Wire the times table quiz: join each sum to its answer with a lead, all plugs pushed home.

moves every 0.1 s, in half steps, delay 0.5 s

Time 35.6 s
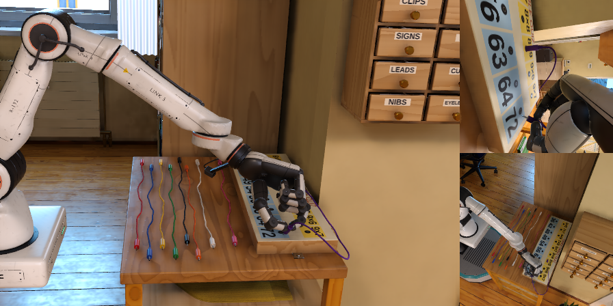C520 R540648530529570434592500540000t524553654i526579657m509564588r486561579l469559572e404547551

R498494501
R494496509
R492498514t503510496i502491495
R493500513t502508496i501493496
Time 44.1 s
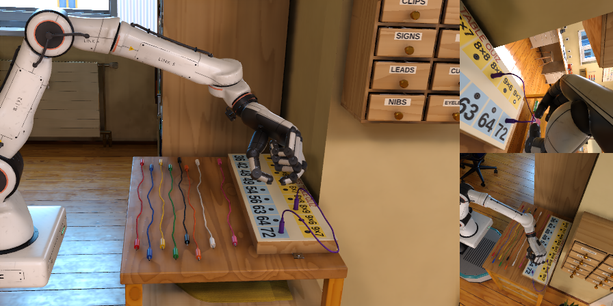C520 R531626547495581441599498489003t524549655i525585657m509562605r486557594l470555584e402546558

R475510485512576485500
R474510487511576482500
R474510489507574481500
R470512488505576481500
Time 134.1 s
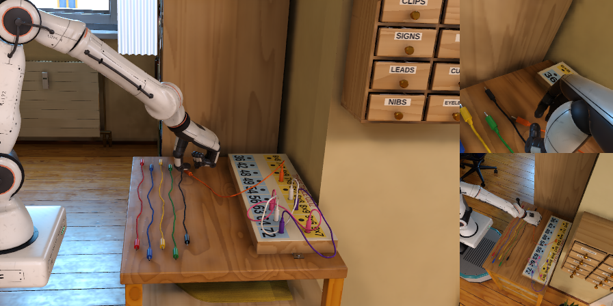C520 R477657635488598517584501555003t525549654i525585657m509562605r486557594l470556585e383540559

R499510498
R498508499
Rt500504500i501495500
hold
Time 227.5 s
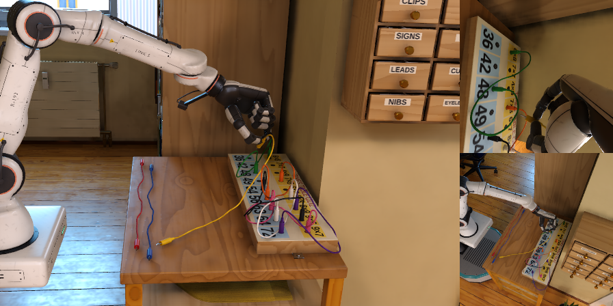C520 R529626610552570451568501573000t525554654i528579657m509564589r486561579l469559572e391543565

R496522501
hold
hold
hold
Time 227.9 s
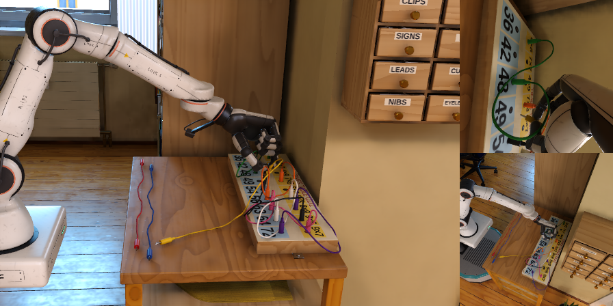C520 R534644607552570451568501573000t525554654i528579657m509564589r486561579l469559572e400547567

R496502499
R496498499
R491498504
R488498507
R488502507
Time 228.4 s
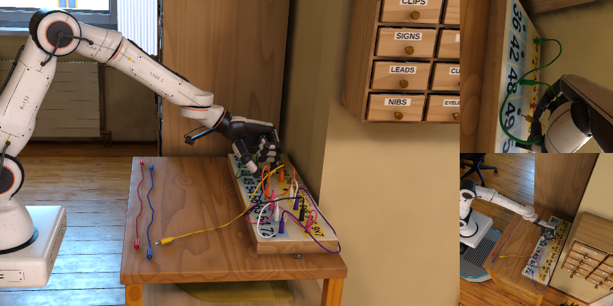C520 R534647607553570451568500574000t524554654i528579657m509564589r486561579l469559572e402548568

R491504504
R493508502
R493510502
R491504504
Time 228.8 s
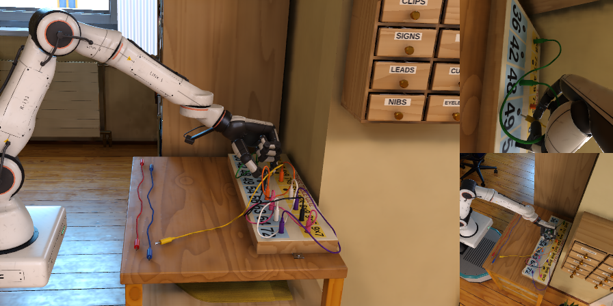C520 R534647608553570452568500574000t524554654i528579657m509564589r486561579l469559572e401548568

R486500507
R483500510
R482500512
R480504513
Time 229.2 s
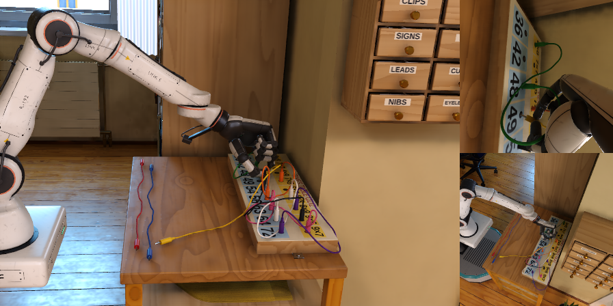C520 R532648609553570452568500574000t525554654i528579657m509564589r486561579l469559572e401547569

R480506511
R488508505
R497508497
R497508495
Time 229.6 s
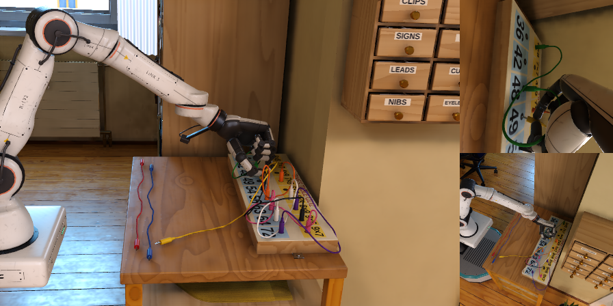C520 R530647610553570452568500574000t523554654i528579657m509564589r486561579l469559572e400547569

R497508497
hold
hold
hold
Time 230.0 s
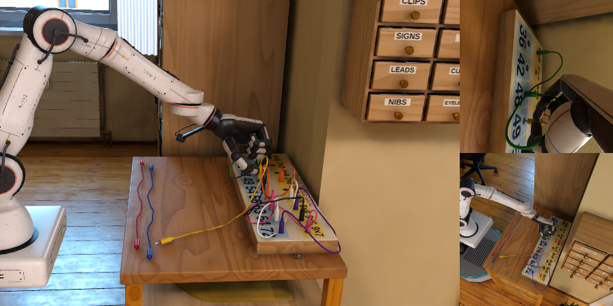C520 R527648613553570452568500574000t523554654i528579657m509564589r486561579l469559572e399547569

R498508499t503513494i501485492
R500510500t502509496i500489494m500499504r500499502l501499502
Rt502502498i500498497m500499508r500498505l501499505
R499504498t502497500i500504499m499498514r500497511l502496509
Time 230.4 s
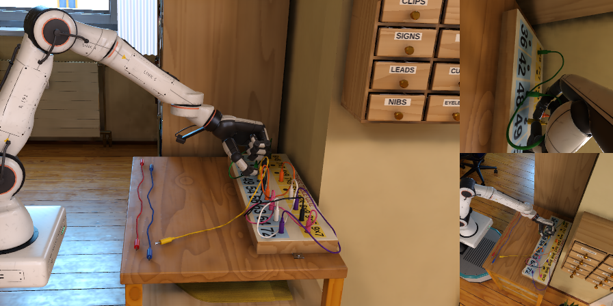C520 R527648613553570452568500574000t523554654i528579657m509564589r486561579l469559572e399547570

R499502498t502496500i500505499m499499512r500498507l501497509
Rt501496501i499505501m499500509
R499494498i499502501m500501506r500500503
R499492498t500500501m500501505l500500502
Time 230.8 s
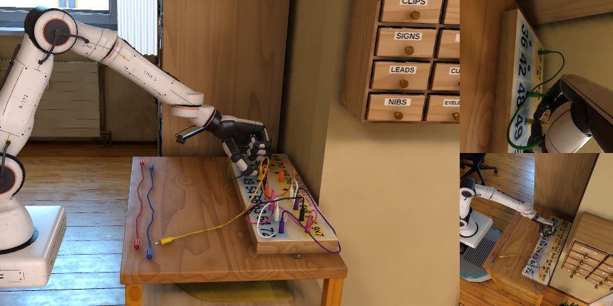C520 R527649613553570452568500574000t523553655i526579657m509563589r486560580l469559573e399547570

R501478496t500501500i500499500r500500503
R506466493t500504500i500496500m500501500r500500503
R503472495t500506499i501494499m500500498
R499488496
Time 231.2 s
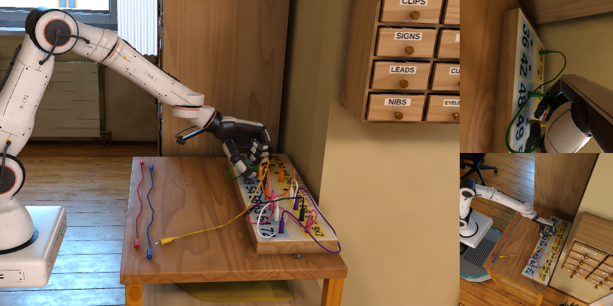C520 R528649613553570451568500574001t524550654i526584656m509561604r486557589l470555583e399547570

Rt500503500i501494500m500500499
R499500498t500498500i500495500
R498502499t500498500i500499500
R498504499t501505498i501495497m500500498r500500498l501501499
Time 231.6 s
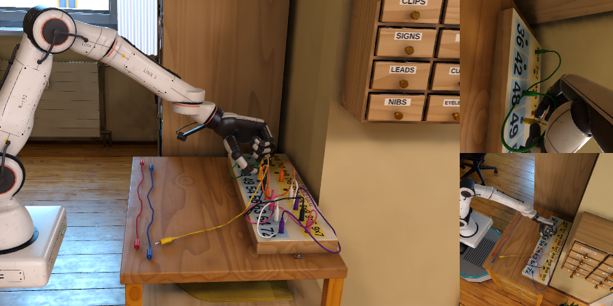C520 R528645612553570451568500574001t525550655i525584657m509562608r486557593l470555584e398546569

R499512498t502512495i502491494m500499495r500500496l501501496
R497518495t502515493i502487493r500500496
R496522493m500500495r500500496l501501496
R498524491m500500495r500500496l501501496
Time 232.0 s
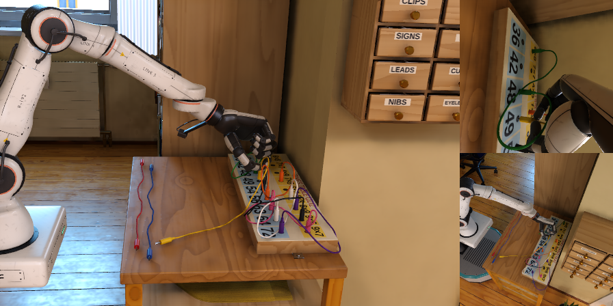C520 R528644612553570451568500574000t524553655i526578657m509562606r486557594l470555585e398546569

R498524493r500500496
R499520496m500500496r500501496l500501497
R497520495m500500496r500501496l500501497
R495520495
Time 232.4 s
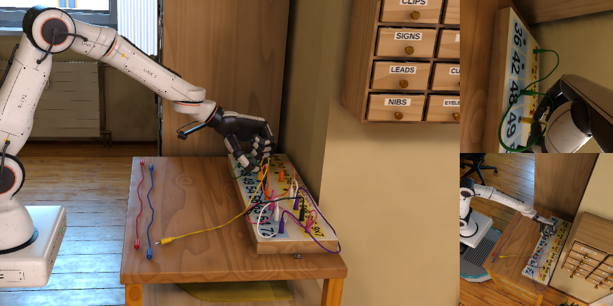C520 R528645612553570452568500574000t523554655i526578656m509561602r486557590l470556581e398546569

R496520493m500500496r499501496l500501497
R496518491
R499510496m500501497r499501497l500501498
R500502500
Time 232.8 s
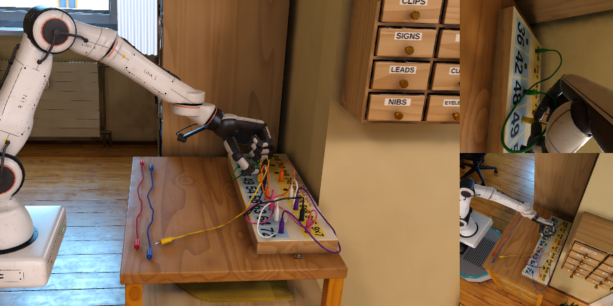C520 R528647612553570452568499574000t523554654i526578656m509561596r486558585l470557577e399547569

R499500502m500502498r500502499
hold
hold
hold
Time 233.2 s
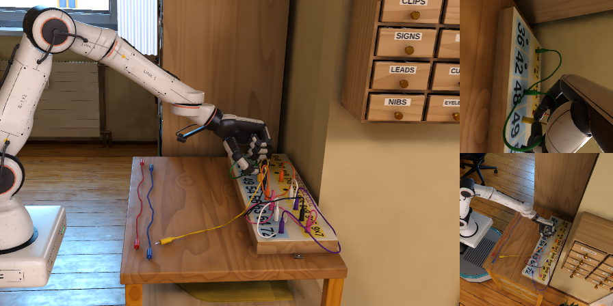C520 R528647612553570452568499574000t523554654i526578657m509562592r486559581l469559574e399547569

R500504500r500501499
Rt503510495i502492495m500500503r500500502l501499502
Rt502502498i500500498m500500506r500497509l502496504
R498500499t501496500i499506500m500496512r500498507l501497510
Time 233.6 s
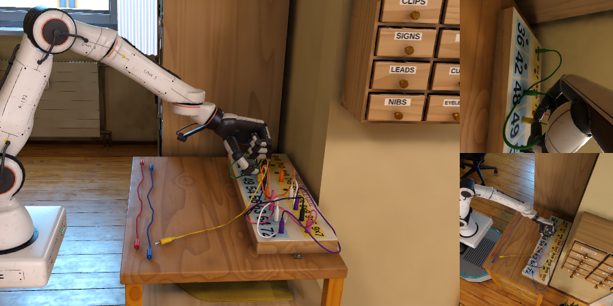C520 R528647612553570452568500574000t523554655i526578657m509564589r486560580l469559573e399547569

R490488508t501495500i499507500m499498512r500498510
R479470517502500501500t501495500i499507501l500500506
R471444524506506500500i500503500m500502505r500498504
R469426525513512497500t500499500i500500501r500500502l500500502
R468412519528526495500i500499500
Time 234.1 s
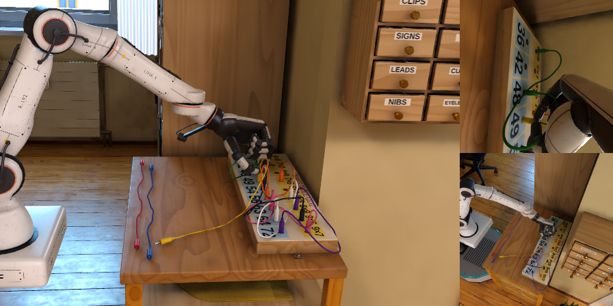C520 R528647612553570452568500574000t523553654i526578656m509563593r486558585l470556576e399547569

R467412502541540494500
R462432478546548498500t500501500
R460462456545554501500
R462484449544558505500
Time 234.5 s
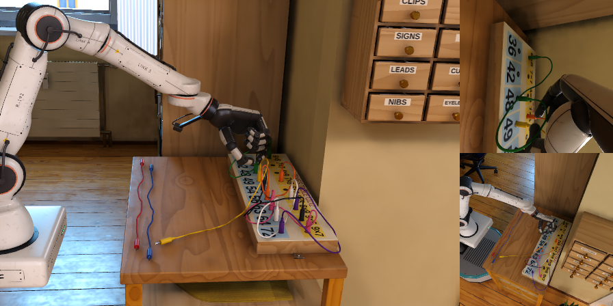C520 R524639616552571453570497572004t524548654i525586657m509562604r486557593l470556584e395545568

R466494450544562505500
R469498451542562505500
R471500451542564505500
R474500456540566504500
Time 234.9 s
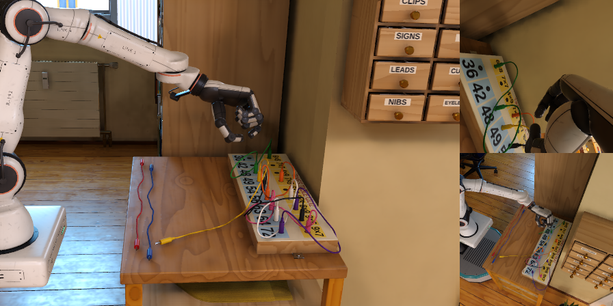C520 R514623614539585464589476538004t524549654i525585657m509562605r486557594l470556585e383541562

R476500459539566502500
R473500460537566501500
R473500460537568501500
R475502462535570501500
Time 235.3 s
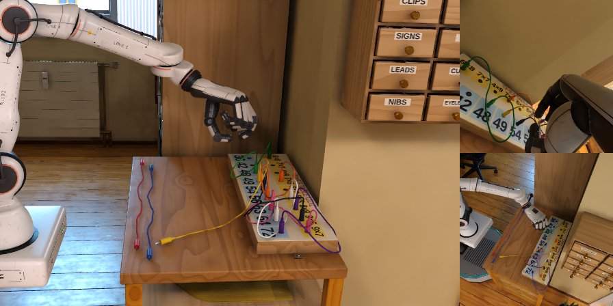C520 R508623606524595479596474492003t524549654i525585657m509562605r486557594l470556585e380540559

R477502463531568500500
R474504464531570500500
R474502466529570501500
R474502466527574501500
